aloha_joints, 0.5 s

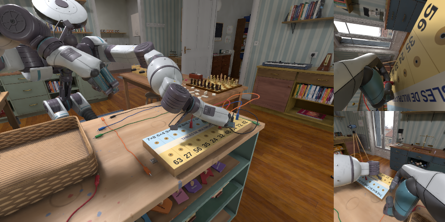R joints 138 64 -91 113 83 -53 64, 764 -192 229, 0 48 -88, 100 0 0, 11, tips 24 36 133, 26 81 135, 9 54 93. L joints 128 3 -117 47 43 -78 46, 1055 119 51, 6 77 -63, -99 -3 -13, 0, tips 24 -43 133, 27 -69 136, 9 -56 78. Torso joints 282. Camera 1193 -467 372, -53 74 -41, 82 58 -2
[2.242, 0.056, -2.037, 0.820, 0.759, -1.361, 0.809, 0.00, 0.024, -0.043, 0.133, 0.027, -0.069, 0.136, 0.009, -0.056, 0.078, 2.404, 1.115, -1.591, 1.968, 1.456, -0.930, 1.109, 0.09, 0.024, 0.036, 0.133, 0.026, 0.081, 0.135, 0.009, 0.054, 0.093, 0.282]

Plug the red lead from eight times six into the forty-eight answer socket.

[2.258, 0.074, -2.029, 0.850, 0.759, -1.375, 0.804, 0.00, 0.024, -0.042, 0.133, 0.027, -0.070, 0.136, 0.009, -0.056, 0.078, 2.405, 1.116, -1.591, 1.970, 1.455, -0.931, 1.110, 0.10, 0.024, 0.036, 0.133, 0.026, 0.081, 0.135, 0.009, 0.054, 0.093, 0.282]
